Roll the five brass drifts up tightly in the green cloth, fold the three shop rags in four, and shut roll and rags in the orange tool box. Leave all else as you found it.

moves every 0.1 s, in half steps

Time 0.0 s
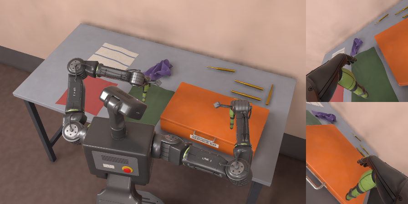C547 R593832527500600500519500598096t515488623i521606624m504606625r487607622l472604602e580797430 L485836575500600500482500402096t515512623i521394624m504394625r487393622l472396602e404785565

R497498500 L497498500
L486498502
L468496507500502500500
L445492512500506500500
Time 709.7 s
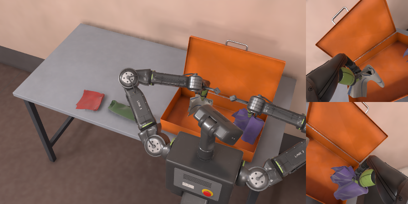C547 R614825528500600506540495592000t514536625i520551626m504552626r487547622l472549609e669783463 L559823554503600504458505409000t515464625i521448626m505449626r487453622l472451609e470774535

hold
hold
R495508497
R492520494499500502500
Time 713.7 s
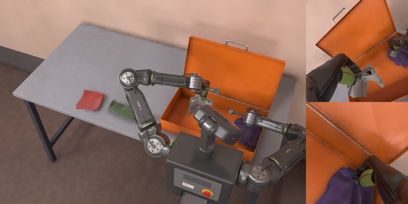C547 R626883561502599512540488591000t514536625i520551626m504552626r487547622l472549609e667815481 L559823554504600504458505409000t515464625i521448626m505449626r487453622l472451609e470774535

hold
R501498498
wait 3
Rt503522492i500489496m500495497r500502500l499502501
Rt502509496i501503500m500504499r500509501l498508501
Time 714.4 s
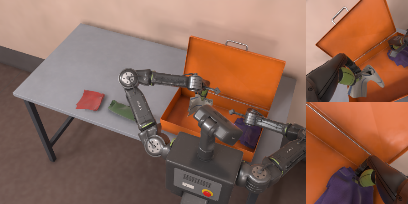C547 R626883561502599512540488591001t514536625i520551626m504552626r487548621l472550609e667815481 L559823554504600504458505409000t515464625i521448626m505449626r487453622l472451609e470774535

R500496497t501494499i501514501m500513500r499518501l499518501
Rt501488499i501518500m501516499r500519500l500518500
Rt500485500i500515498m500514500
Rt500491500m500507500r501507499l501507499
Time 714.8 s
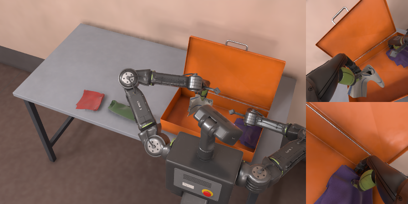C547 R626883561502599512540488591029t515525624i521568625m504569625r487567622l472569610e667815481 L559823554504600504458505409000t515464625i521448626m505449626r487453622l472451609e470774535

Rt500498500
Ri500501500r500502500
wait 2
R500496497
hold
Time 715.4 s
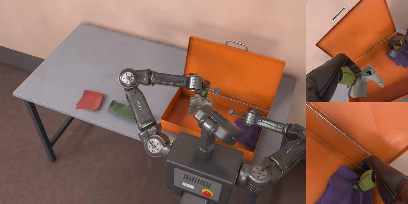C547 R626883561502599512540488591030t515524624i521569625m504570625r487570621l472572609e667815481 L559823554504600504458505409000t515464625i521448626m505449626r487453622l472451609e470774535

R500494497
hold
R500496497
hold
R500496497
